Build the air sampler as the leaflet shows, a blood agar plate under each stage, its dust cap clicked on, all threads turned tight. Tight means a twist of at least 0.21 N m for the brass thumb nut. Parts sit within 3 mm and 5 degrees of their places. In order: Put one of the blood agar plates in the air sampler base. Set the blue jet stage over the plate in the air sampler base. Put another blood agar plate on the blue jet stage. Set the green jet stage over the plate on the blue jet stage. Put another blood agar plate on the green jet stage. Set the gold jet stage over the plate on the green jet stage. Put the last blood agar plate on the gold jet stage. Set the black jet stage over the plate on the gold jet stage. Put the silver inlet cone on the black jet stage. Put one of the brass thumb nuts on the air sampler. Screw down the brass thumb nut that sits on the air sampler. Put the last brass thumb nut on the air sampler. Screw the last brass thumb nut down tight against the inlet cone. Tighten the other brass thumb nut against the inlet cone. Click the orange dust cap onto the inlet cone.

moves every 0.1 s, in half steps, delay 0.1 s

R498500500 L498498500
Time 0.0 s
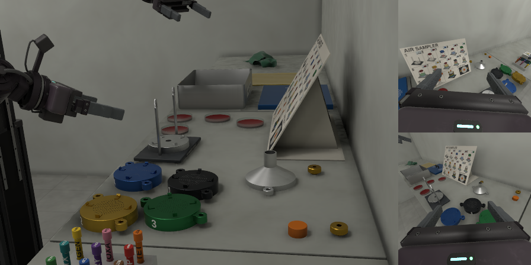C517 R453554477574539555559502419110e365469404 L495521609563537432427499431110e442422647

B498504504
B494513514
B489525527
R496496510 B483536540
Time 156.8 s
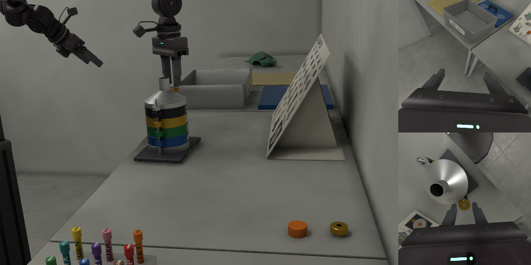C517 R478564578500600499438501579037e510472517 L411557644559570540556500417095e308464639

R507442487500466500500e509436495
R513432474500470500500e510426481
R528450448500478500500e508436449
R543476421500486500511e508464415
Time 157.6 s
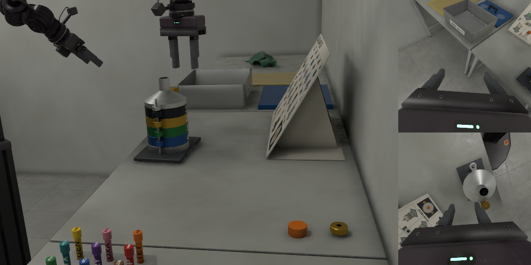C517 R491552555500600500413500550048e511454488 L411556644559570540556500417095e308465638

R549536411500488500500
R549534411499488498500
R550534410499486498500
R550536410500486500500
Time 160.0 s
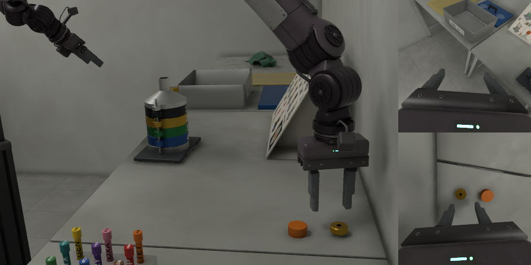C517 R555598444500600500400500493048e499478467 L411556643559570540556500417095e308464639

R504502486
hold
hold
hold
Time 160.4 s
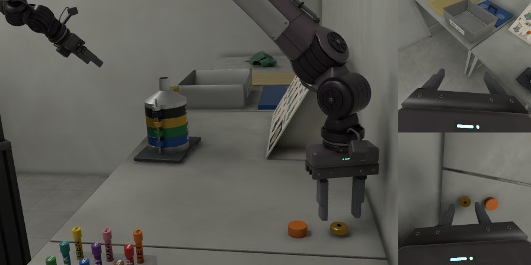C517 R556599441500600500400500492048e499480467 L411556644559570540556500417095e308464639

R499498498
hold
R497504499
R498516497
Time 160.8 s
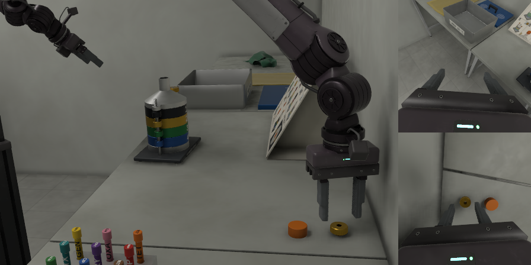C517 R556600441500600500400500492048e499481468 L411556644559570540556500417095e308465639

R497522495
R497520495
R495514496500500500500
hold
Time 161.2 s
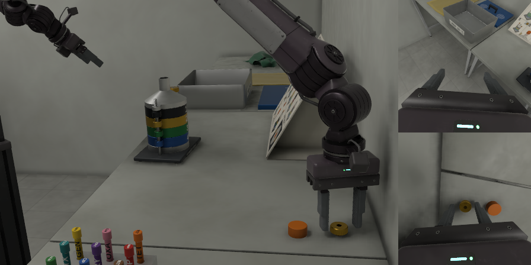C517 R556605440500600500400500492048e497489471 L411556644559570540556500417095e308465639

hold
R500496500
R498498501500500500469
R497498499
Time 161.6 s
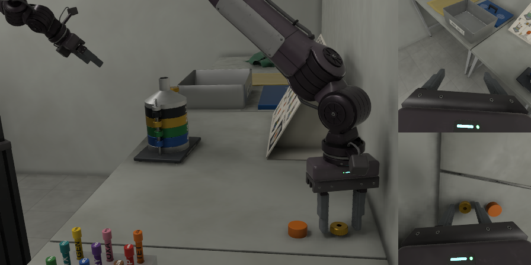C517 R556605440500600500400500492048e497490471 L411556644559570540556500417095e308465639

hold
hold
hold
hold
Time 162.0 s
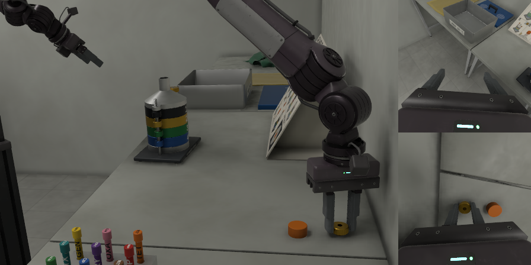C517 R556605440500600500400500492029e496490471 L411556644559570540556500417095e308465639

hold
hold
hold
R497498502
R493496504
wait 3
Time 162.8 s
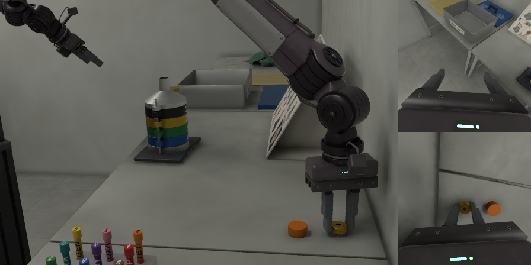C517 R556605440500600500400500492029e497488471 L411556644559570540556500417095e308465639

R493484508500488500500
R485468518499474498500
R474450531499454498500
R459442546500434500500e494410444
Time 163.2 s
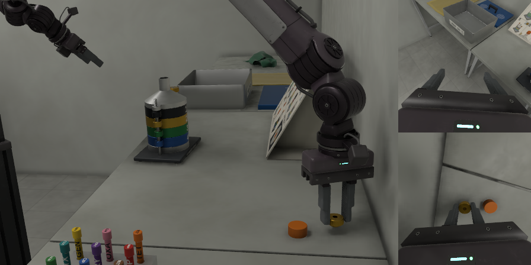C517 R553599444501600500404501472029e500474465 L411556644559570540556500417095e308465639

R447448564501416502500e477428442
R438460578499402503500
R433468586499396503500
R434470587501394502500
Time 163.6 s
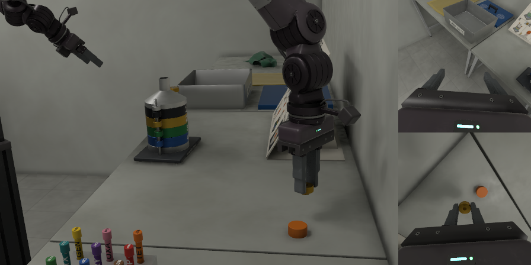C517 R541590459500600499444499417029e493461453 L411556643559570540556500417095e308465639

R436472586501394502500
R435472585501394502500
R434472583501394502500
R434472583500396500500
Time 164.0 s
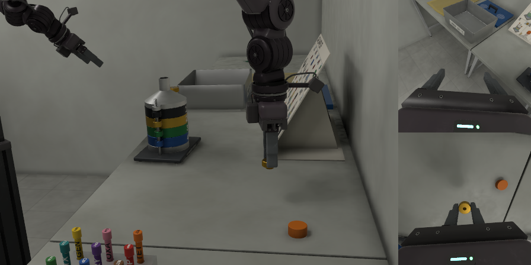C517 R527584478500600499521499402029e488458448 L411556644559570540556500417095e308465639

R434472583500396500500
R434472583501396502500
R436472582501396502500
R436472582501396502500
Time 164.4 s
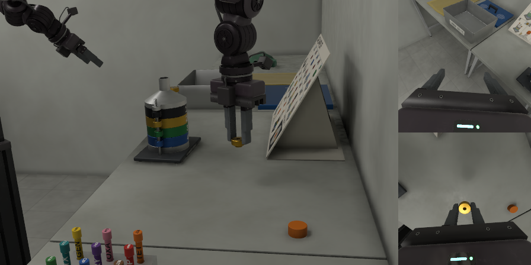C517 R513578496500600499584499447029e489457448 L411556644559570540556500417095e308465639

R434472583500394500500
R434472583500394500500
R436472582498396501500
R436472582499396503500
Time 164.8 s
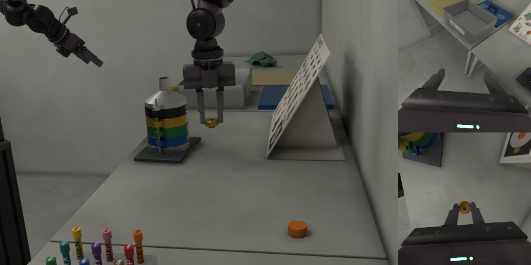C517 R499572515501600499597499524029e494460454 L411556644559570540556500417095e308465639

R437472584501396502500e546516561
R436472582500396500500e549516576
R439472580500400500500e548516585
R438476574499406503500e544514590
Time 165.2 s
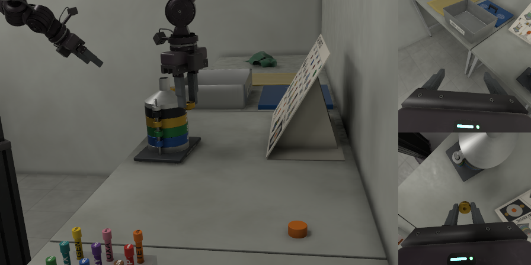C517 R486566533501600500552500586029e504464469 L411556644559570540556500417095e308465639

R450478562500420500500e535506586
R458482549500436500500
R471488535501454502500
R481492520501472502500
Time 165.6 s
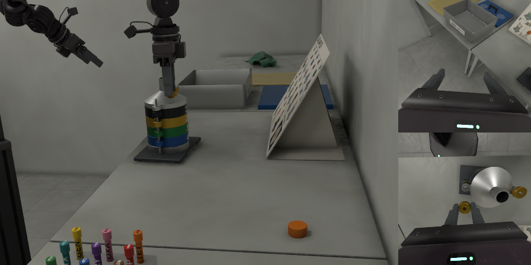C517 R477562544500600500504500600029e510466485 L411557644559570540556500417095e308465639

R491494509500486500500
R497498502
hold
hold
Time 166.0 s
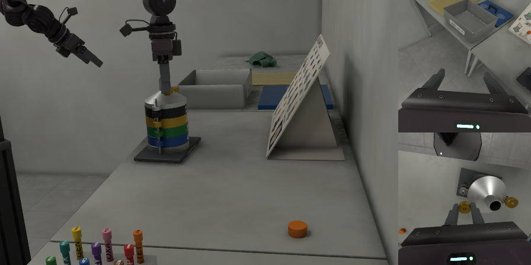C517 R476562546500600499497501600029e510466487 L411557644559570540556500417095e308465639

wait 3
R500500496
R502500495
hold
hold
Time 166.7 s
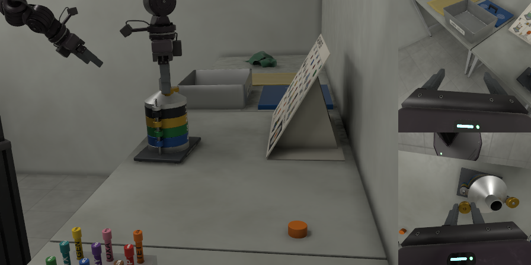C517 R476562546500600499497501600029e510466486 L411557644559570540556500417095e308465639

hold
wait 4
R490498499
R478500498
R469500499502498499500
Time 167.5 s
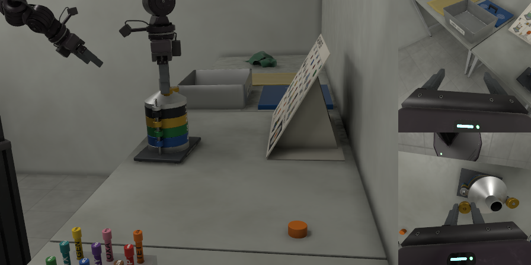C517 R474562546500600500497500600029e510466488 L411557644559570540556500417095e308465639

R464500497
R471500498
R480500497501500502500
R490504499
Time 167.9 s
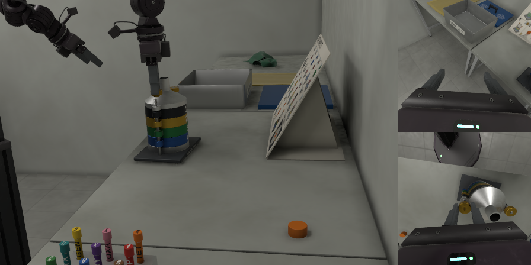C517 R468562546500600500497500600029e510468491 L411557644559570540556500417095e308465639

R496510497
R501516497
R501518497
R499516498
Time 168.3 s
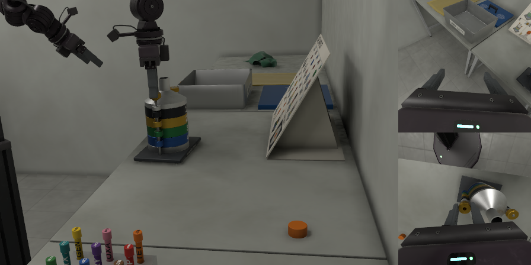C517 R468566546500600500497500600029e510470491 L411557644559570540556500417095e308465639

R501512497
R501508497
R502502499
hold
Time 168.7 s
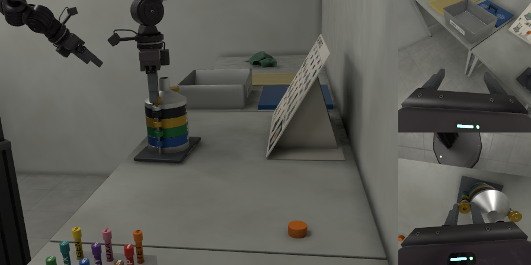C517 R468567545500600500497500600028e510470491 L410557644559570540556500417095e308465639

hold
R502502499500546500500
R502502499500592500500
R502502499500608500500e499506498
R501502497500610500500
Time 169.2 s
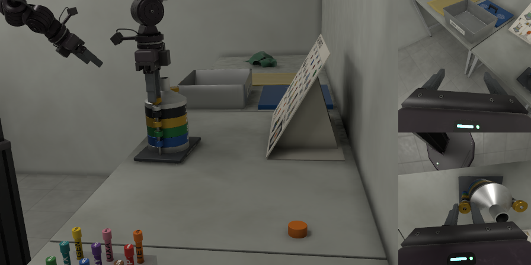C517 R468567546500600500539500592028e510471490 L411557644559570540556500417095e308465639

R501502497500610500500
R500502496500610500500
R500502496500610500500
R500502496500610500500e498508497
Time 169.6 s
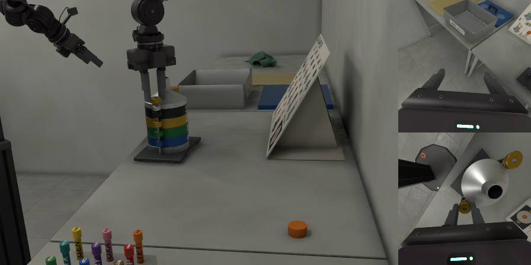C517 R468567546500600500594500534028e509474489 L411557644559570540556500417095e308465639

R497502495500610500500
R497502495500610500500
R497502495501610502500
R495502496501612502500e498504497
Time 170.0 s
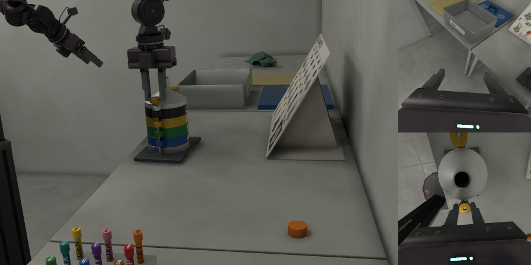C517 R469567546501600500589500455028e508475488 L411557644559570540556500417095e308464639

R495502496501612502500
R495502496501610502500
R494502497501610502500
R494502497501610502500
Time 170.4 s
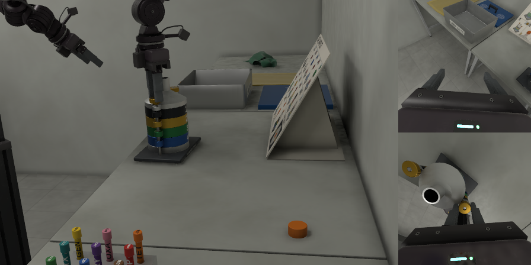C517 R469567546501600500527500404028e508477487 L411557644559570540556500417095e308464639

R495502498501610502500
R493502499501610502500e499504498
R493500499503610501500
R494500501503610501500
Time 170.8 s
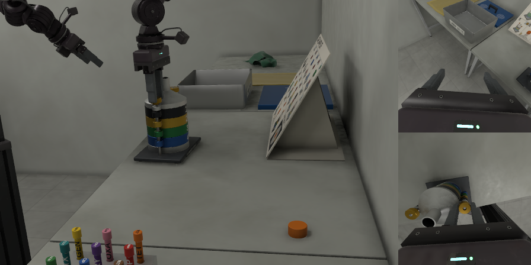C517 R469567545501600500457500410028e507478487 L411556644559570540556500417095e308464639

R494500501503610501500e504494503
R494500501503610501500
R495500503501610502500
R497500502501612502500
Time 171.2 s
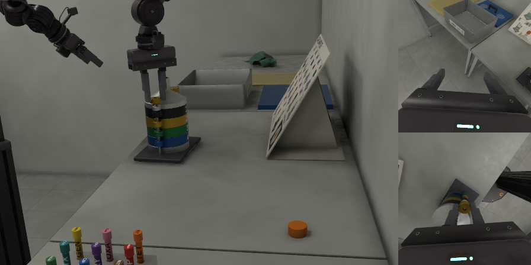C517 R469567545501600500402501480028e507478486 L411557644559570540556500417095e308465639

R497500502503610501500e496504497
R497500504503610501500
R499500503503612501500
R499500503503604501510
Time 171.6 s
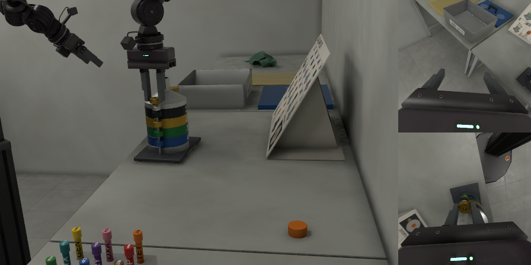C517 R468567545500600500419500558028e507480486 L411556644559570540556500417095e308465639

R499500503503566501508
hold
R500500500500504500500
hold
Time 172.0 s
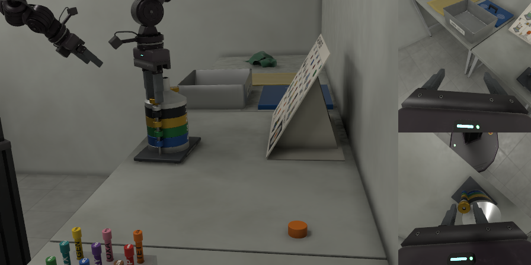C517 R468568546500600500447500585036e506481486 L411557644559570540556500417095e308465639

hold
hold
hold
hold
R499500498500456500500e506490503
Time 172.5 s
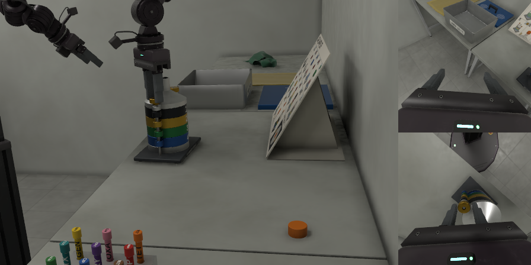C517 R468567546500600500447500585036e506481486 L411557644559570540556500417095e308464639

R499500498500410500500
R499500498500392500500
R498500497500390500500
R500498496500390500500
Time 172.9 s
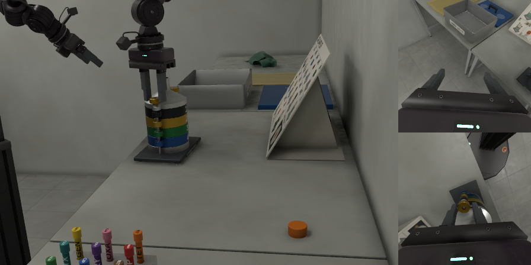C517 R468568546500600500407500537036e507479486 L411557644559570540556500417095e308465639

R499498498500392500500e505492504
R499500498500392500500
R499500498500392500500
R499500498500392500500e506488506
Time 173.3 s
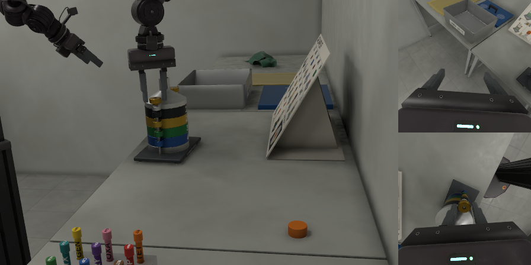C517 R468568545500600500410500457036e508478487 L411557644559570540556500417095e308465639

R499498498502390499500
R499498498502390499500
R500500496499392498500
R501500497499392498500
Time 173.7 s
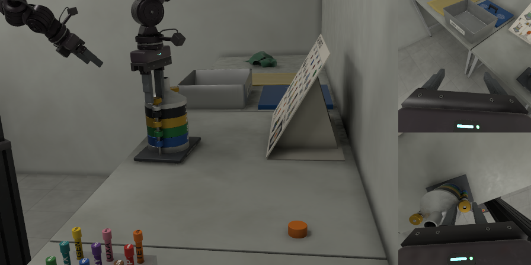C517 R468567546500600501471501404036e508476488 L411557644559570540556500417095e308465639

R499500498500392500500e504490507
R499500498500390500500
R499498498500390500500
R499498498500392500500
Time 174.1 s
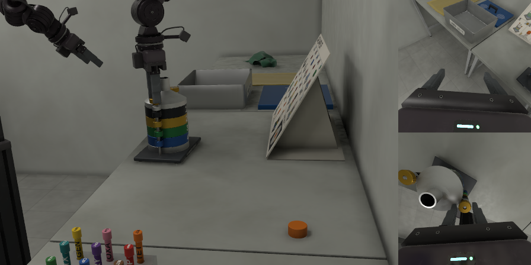C517 R468568545500600500550500414036e509474489 L411557644559570540556500417095e308465639

R499498498500392500500e505488509
R499500498500392500500
R499500498500392500500
R499500498500390500500
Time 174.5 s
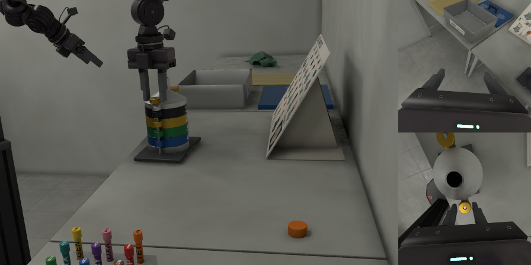C517 R468568545500600500597500478036e510472491 L411557644559570540556500417095e308465639

R499498498500390500500
R499498498500392500500e506488506
R499500498500392500500
R499500498500392500500
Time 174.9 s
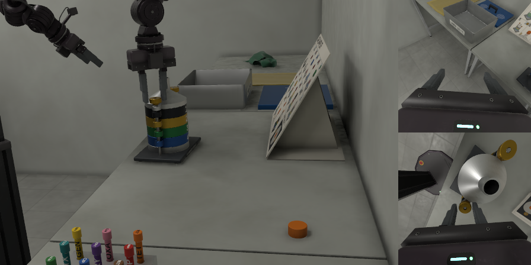C517 R468567546500600500583500556036e510470492 L411557644559570540556500417095e308465639

R499498498500390500480e504488507
R500498496500390500500
R501500497500400500500
R499500498500438500500
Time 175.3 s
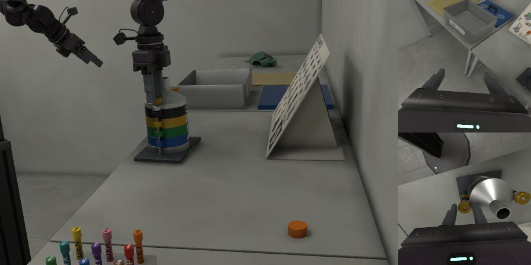C517 R468567545500600500515500599036e511468493 L411557644559570540556500417095e308464639

R499498498500478500500
hold
hold
hold
hold
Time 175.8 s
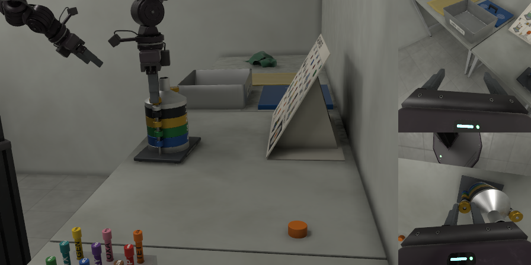C517 R468568545500600500497500600029e511468493 L411557644559570540556500417095e308464639

R499500498500544500500
R499500498500590500500e499506498
R499498498501608502500
R499498498501610502500
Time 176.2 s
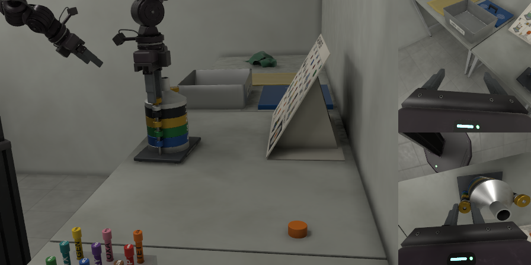C517 R468568545500600500548500587029e511469492 L411557644559570540556500417095e308464639

R499498498500610500500
R499498498500608500500e499504498
R499498498500608500500
R498498497500610500500
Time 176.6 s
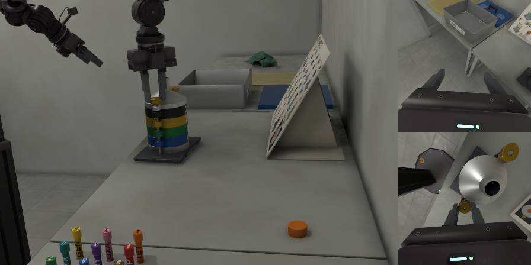C517 R468568546500600500597500524029e510471491 L411556644559570540556500417095e308464639

R498498497500610500500
R496498497500608500500
R496498497500608500500
R496498497500610500500e500504500
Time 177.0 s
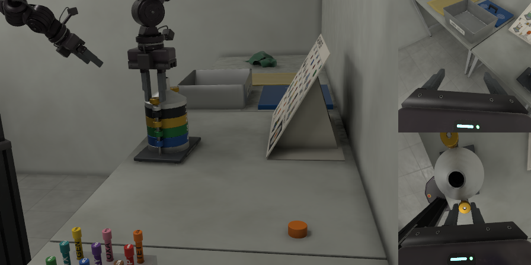C517 R469568546500600500583500445029e509474489 L411557644559570540556500417095e308464639

R496498497500608500500
R496498497500608500500
R496498497500608500500
R496498497500608500500
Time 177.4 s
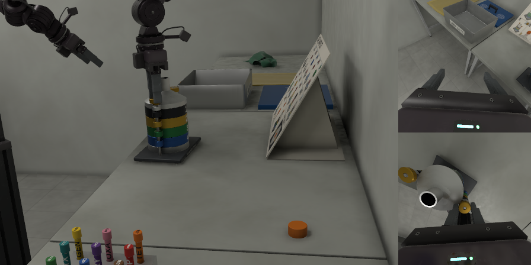C517 R469568545500600500516500401029e509475488 L411557644559570540556500417095e308464639

R496498497503610501500e496504497
R497498499502610499500
R496498500500608500500
R496498500501608502500
